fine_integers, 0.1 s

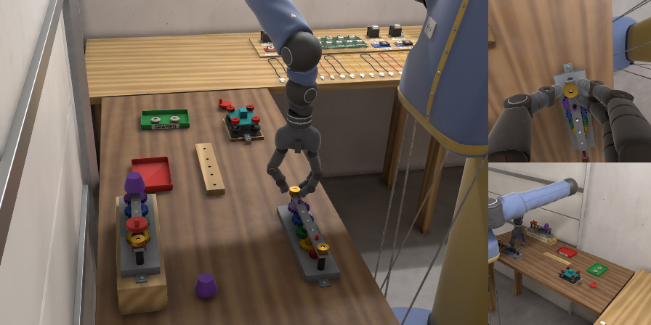R 506 44 92, 0 0 -100, -97 24 0, 24, tips 0 -24 177, 15 22 178, -15 22 178. Base. Camera 884 1310 915, -17 -85 -50, -98 18 2
50563,4404,9178,-19305,24782,-26,2396,0,-2441,17711,1517,2187,17825,-1517,2222,17833,0,0,0

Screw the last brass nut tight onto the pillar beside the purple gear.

50538,4568,9251,-23953,20296,-85,2652,0,-2598,17706,1517,2381,17825,-1517,2285,17833,9,2,0
